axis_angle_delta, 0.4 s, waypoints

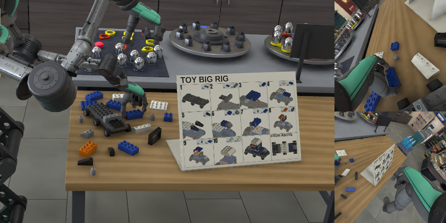R 500 -131 416, 0 0 -100, 96 29 0, 36, tips 15 12 112, 15 82 114, 6 43 74, -10 40 66, -21 39 59. L 518 217 19, 0 0 -100, -93 -37 0, 38, tips 15 -10 124, 15 -82 125, 7 -44 67, -10 -40 60, -21 -40 54. Base. Camera 344 -1588 969, 14 88 -46, 99 -12 8

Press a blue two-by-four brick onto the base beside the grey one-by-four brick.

right gripper: 3.7; thumb: 0.0 0.0 0.0; index: 0.0 0.1 0.0; middle: 0.0 0.0 0.0; ring: 0.0 0.0 0.0; little: 0.0 0.0 0.0
left position: -0.7 -0.5 2.4; rotation: 0.01 0.04 1.00 0.8; gripper: 2.4; thumb: 0.2 -2.5 -0.3; index: 0.2 2.4 -0.4; middle: 0.0 0.0 -0.3; ring: 0.0 -0.1 -0.3; little: 0.0 -0.1 -0.3
base: 0.0 0.0 0.0
